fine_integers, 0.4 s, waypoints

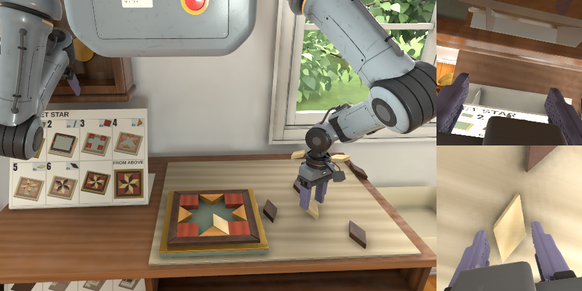R 104 -382 41, 0 0 -100, 49 -87 0, 52. L 336 381 323, 56 0 -83, 0 -100 0, 94. Base. Camera -678 -65 595, 90 -5 -42, -5 -100 0
10390,-38240,4065,-30395,-7929,29,5241,33571,38062,32331,29991,3,9245,9400,0,0,0

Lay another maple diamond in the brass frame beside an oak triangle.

10486,-38275,3147,-30405,-7932,10,5241,33559,38059,32330,29990,1,9243,9400,-10,-5,0
